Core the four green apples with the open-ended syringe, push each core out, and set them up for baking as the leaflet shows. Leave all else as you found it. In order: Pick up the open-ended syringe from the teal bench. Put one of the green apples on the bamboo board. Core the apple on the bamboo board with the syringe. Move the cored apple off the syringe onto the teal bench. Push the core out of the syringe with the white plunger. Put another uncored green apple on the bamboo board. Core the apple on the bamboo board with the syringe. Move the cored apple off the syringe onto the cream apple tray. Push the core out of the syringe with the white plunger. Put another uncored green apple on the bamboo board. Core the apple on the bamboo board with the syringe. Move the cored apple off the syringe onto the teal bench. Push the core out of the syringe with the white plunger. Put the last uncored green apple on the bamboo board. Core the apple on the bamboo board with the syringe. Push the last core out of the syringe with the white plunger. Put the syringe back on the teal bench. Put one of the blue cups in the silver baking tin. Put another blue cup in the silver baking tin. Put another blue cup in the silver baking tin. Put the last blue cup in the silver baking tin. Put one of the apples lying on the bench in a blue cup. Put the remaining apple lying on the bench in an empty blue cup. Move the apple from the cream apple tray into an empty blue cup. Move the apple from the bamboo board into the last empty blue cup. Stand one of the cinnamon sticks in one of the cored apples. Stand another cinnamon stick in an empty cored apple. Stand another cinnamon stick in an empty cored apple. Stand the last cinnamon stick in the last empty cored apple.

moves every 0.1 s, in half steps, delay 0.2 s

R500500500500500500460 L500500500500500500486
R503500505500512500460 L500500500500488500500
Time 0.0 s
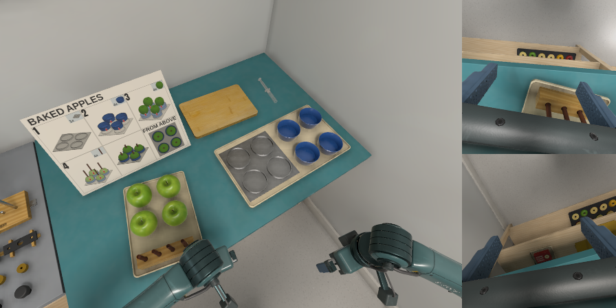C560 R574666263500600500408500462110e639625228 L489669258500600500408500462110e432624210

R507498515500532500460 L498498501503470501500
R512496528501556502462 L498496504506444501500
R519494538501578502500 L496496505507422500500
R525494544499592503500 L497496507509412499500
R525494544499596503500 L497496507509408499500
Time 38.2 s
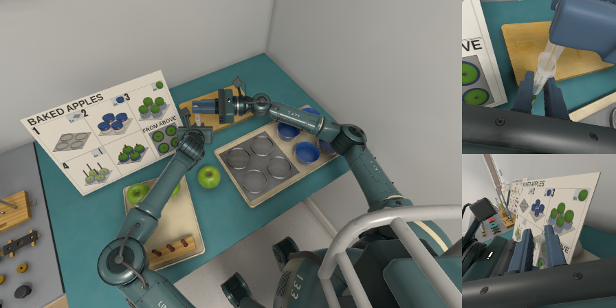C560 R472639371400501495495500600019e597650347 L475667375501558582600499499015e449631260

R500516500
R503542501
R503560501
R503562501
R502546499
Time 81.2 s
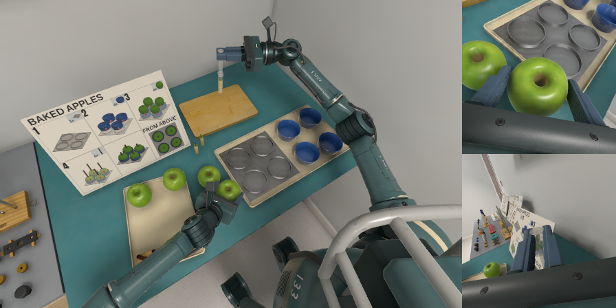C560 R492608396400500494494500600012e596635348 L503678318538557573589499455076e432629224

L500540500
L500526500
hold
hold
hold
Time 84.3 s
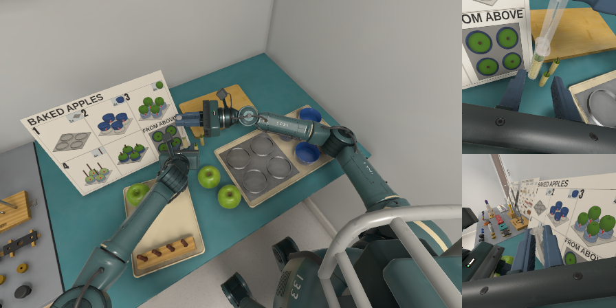C560 R461637356400500491491500600012e589650346 L465667356499558582600500502036e439623243

hold
hold
R499500498500500500500
hold
R499500498500500500515
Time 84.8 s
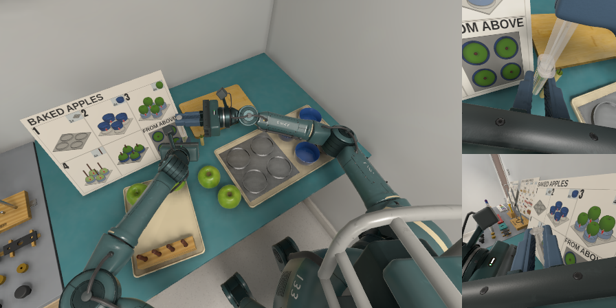C560 R462637356400500491491500600012e589650346 L464668360498558581600500502016e440624245

hold
hold
L500500500
R500494500
R500480500
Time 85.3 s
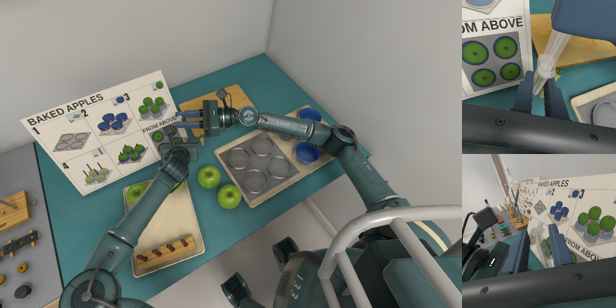C560 R461637356400500491491500600027e589650346 L464668360498558582600500502015e440624245

R500476500500500500473
R501486502
hold
hold
R500510500
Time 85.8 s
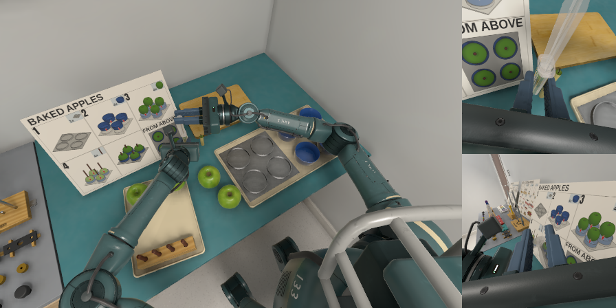C560 R461634356400500491491500600017e589647347 L464668360498558582600500502015e440624245

R500534500
R500560500 L500500500502500499500
R500576500
R502578499 L498488501
R502576499 L498484501
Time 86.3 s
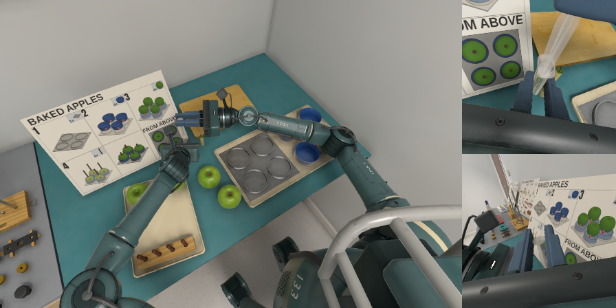C560 R461639356400499491491500600016e589652346 L464669360498558581600500502015e440624246

R502562499500500496500 L498482501
R502540499
R501502497
R499470498 L498496501
R501444497e502444515 L498500501
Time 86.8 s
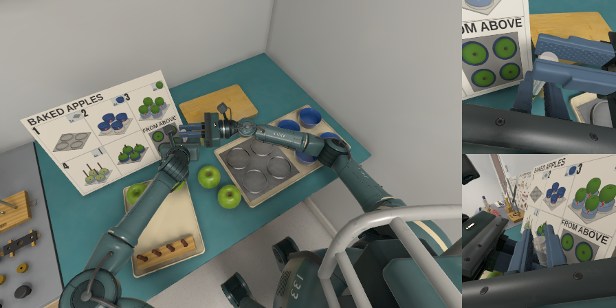C560 R461651356400499491491500600017e589662343 L465667360499558581600500502015e440624246

R501428497e506440513 L499510498
R502442499e501454509
R500470500e498478504
R500492500499498503510e500498500
R500498500e500500500
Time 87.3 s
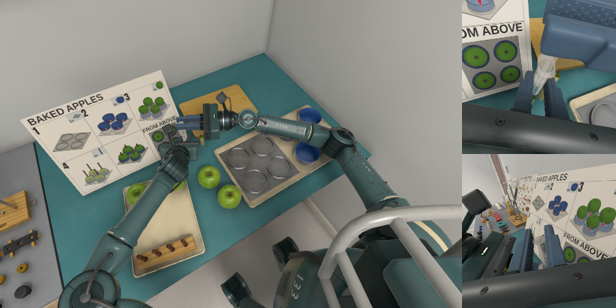C560 R461640356400501492492500600016e590651346 L464666360498557582600500502015e440624245

R500500500500500500500e500500500
hold
R502514499
R503540501
R503560501
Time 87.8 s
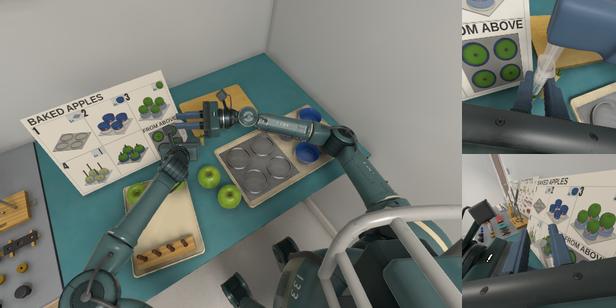C560 R461639356400500491491500600026e590650346 L464667360498557582600500502015e440624245

R502564499
R502546499500500500473
R503524501
hold
R500500500
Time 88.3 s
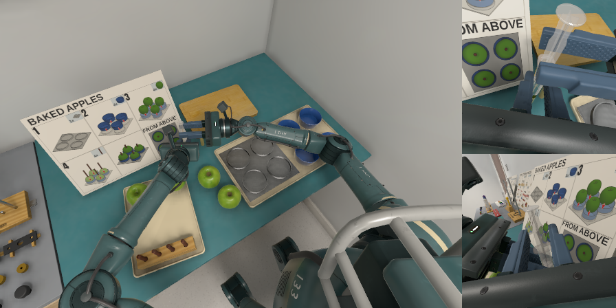C560 R462651356400500491491500600023e590660344 L464667360498557582600500502015e440624245

hold
hold
L500500500500500500517
hold
hold
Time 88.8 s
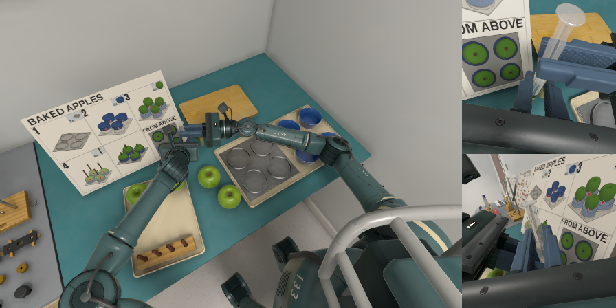C560 R462652356400500491491500600012e590661344 L464667360499558582600500502015e440624245

hold
R500490500
R500470500
R500464500
R500478500
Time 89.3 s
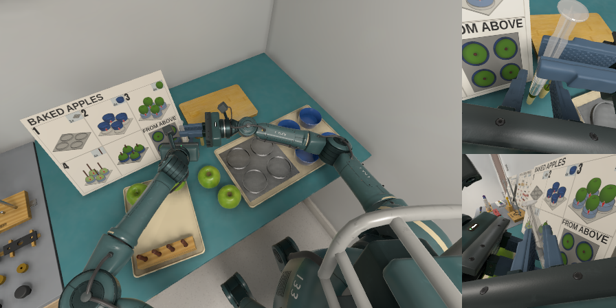C560 R462650356400500491491500600012e590660344 L464667360499558582600500502032e440624245

R500494500
hold
hold
L501496471501500502500
L497494441501500502540
L477494420500498500540e471496426
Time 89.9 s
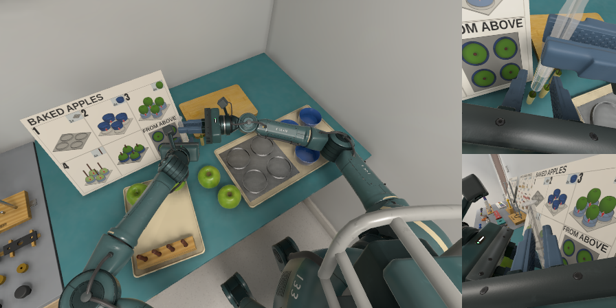C560 R462646356400500491491500600012e590656345 L464667359498558582600500502032e440624245

L455496412500496500540e470496410
L433498414500494500540e473506404
L419502418500492500540e479510400
L411504421500492500500e486512401
L411504421500492500500
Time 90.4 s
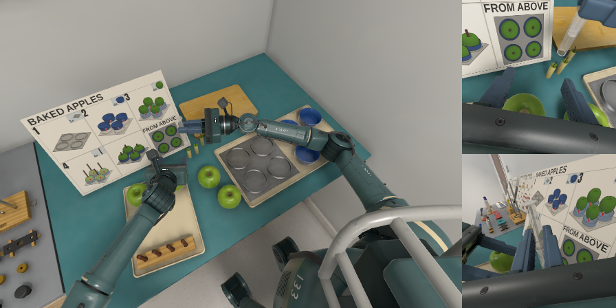C560 R462646356400500491491500600012e590656345 L454666338495557582600500506070e433624225

L413504424499492498500
L418504428497492499500
L433502440498492501500
L449502456
L473500479500498500500
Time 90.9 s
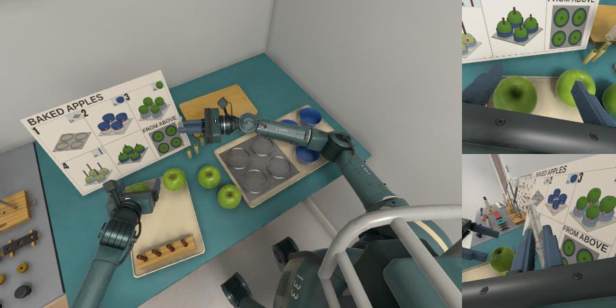C560 R462646356400500491491500600012e590656345 L430667316489557581599500514096e432630197

L491500494
hold
hold
L498524513500498500500
L497548525
L497558525e495498534
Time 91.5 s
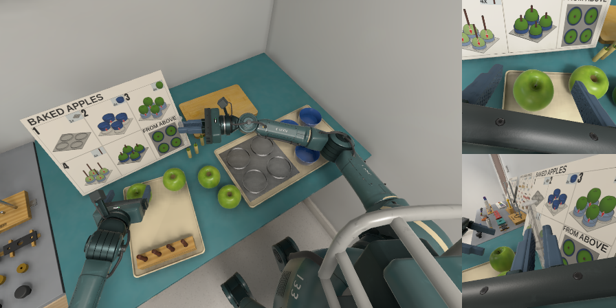C560 R462646356400500491491500600012e590656345 L427667313488557581599500515096e432632195

L499556514e496502521
L500552507
L499550506
L499528503
L500510500
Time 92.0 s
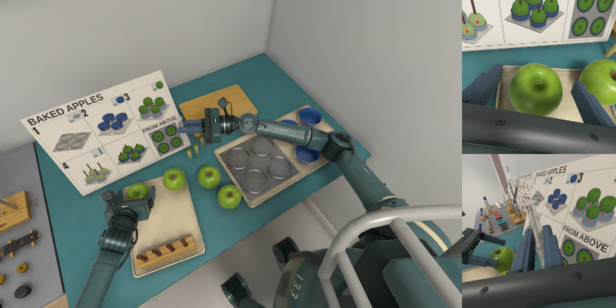C560 R462646356400500491491500600012e590656345 L426682318487557581599500515096e431634201

hold
L500500500500500500460
L500500500499500498460
L500498500500500500460
L500498500500500500460
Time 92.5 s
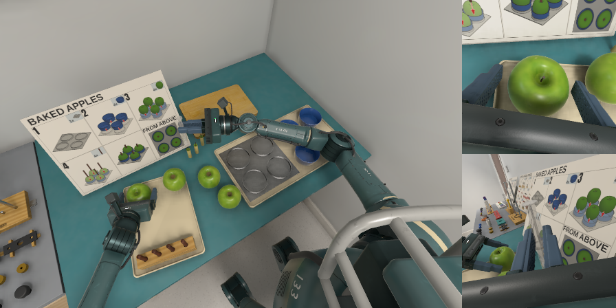C560 R462646356400500491491500600012e590656345 L426685318487557581599500515093e431634201

L500500500500500500490
L500500500500500500490
L500500500500500500490
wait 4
R521488515 L500470500
R546478533 L501438502
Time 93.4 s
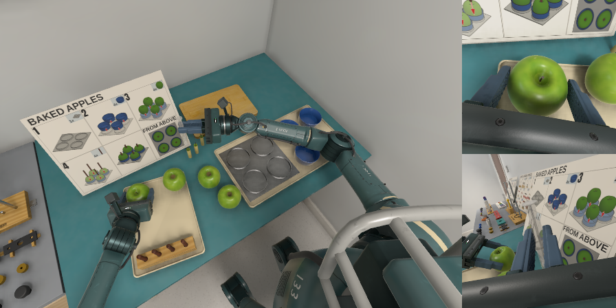C560 R462646356400500491491500600012e590656345 L426685318487558581599500515077e431634201

R578480551 L506416506
R597494562 L510416513
R609502569 L521424534500502500500e502466529
R609500569 L536436558e501460556
R610500571 L549460580500502500500e504464582
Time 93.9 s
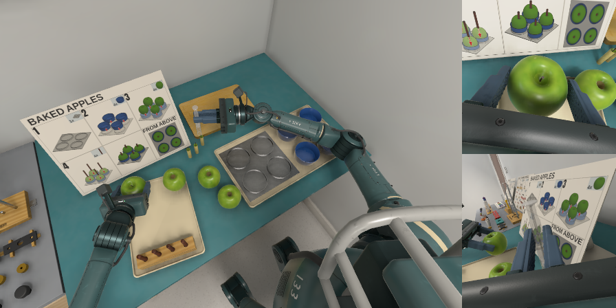C560 R479643368400501491491500600012e606658346 L428668320488558581599500515077e431628203

R610502571 L560482594500504500500e509472598
R610502571 L566496603501506502500e517478612
R607500570 L568498603e524486612
R606500569 L570498602502504499500e531490608
R601502565 L573498599502506499500e539494605
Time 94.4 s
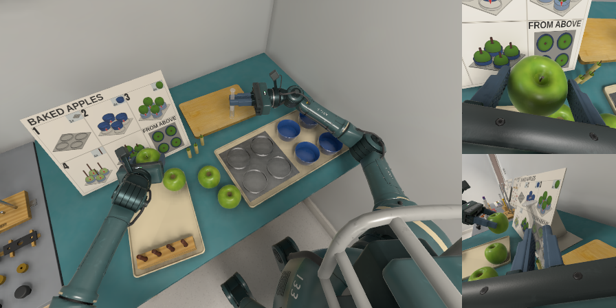C560 R508643387400500491491500600012e621659344 L442661344490558581599500512077e435621229

R586500555 L574498598e547498603
R562500539 L576500597501504502500e555502600
R534500521 L578500595502506499500e562502593
L579498594502506499500
L582498591
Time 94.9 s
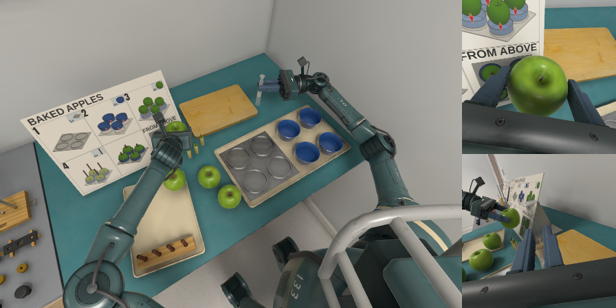C560 R529643401400500491491500600012e625657344 L459661368493558581600500508077e444620251

L582500588501504502500
L576508582503506501500
L566520572
L547536553500502500500
R494500499 L531548535500502500500
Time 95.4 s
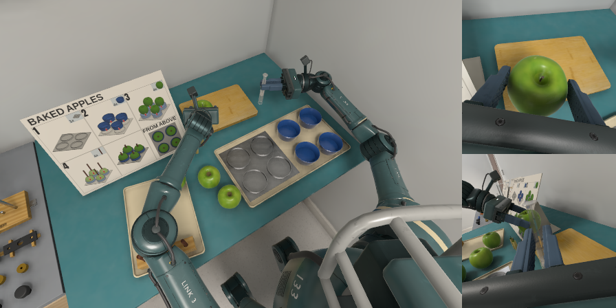C560 R530643402400500491491500600012e625657344 L481662392498558582600500503077e465625274

R467500497 L514558519
R437502494 L505562509
R419504491 L499560503
R412504491 L498552501
R410502492 L500532500
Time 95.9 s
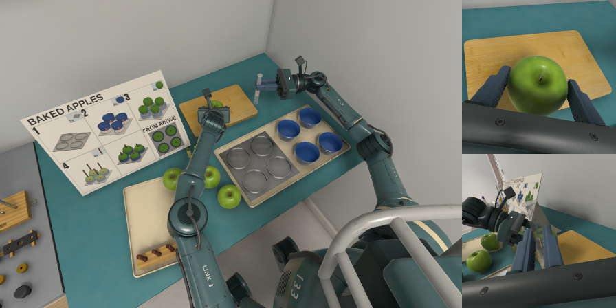C560 R524643401400500491491500600012e621658345 L489675401499558582600500502077e478635282

R409502490
R409504490
R412504491
R420506493
R434504492
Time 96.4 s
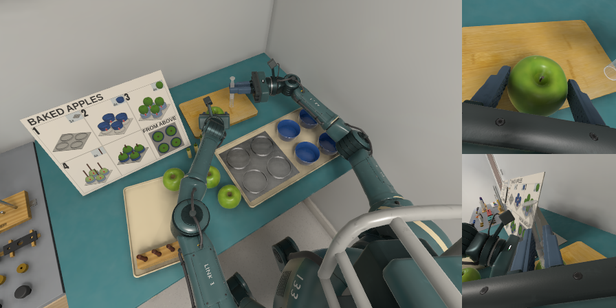C560 R497644398400500491491500600012e599657346 L489682401499558582600500502077e478639283

R462502495
R487500498 L500500500
hold
hold
R500516500
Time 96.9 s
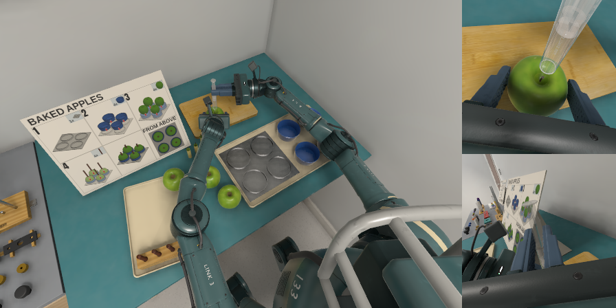C560 R486644397400500491491500600012e590655346 L489682401499558582600500502077e478639283

R499534498
R499540498497500499500 L500502500
R500534500
R500530500500500500500 L500504500
R501534497500500500510
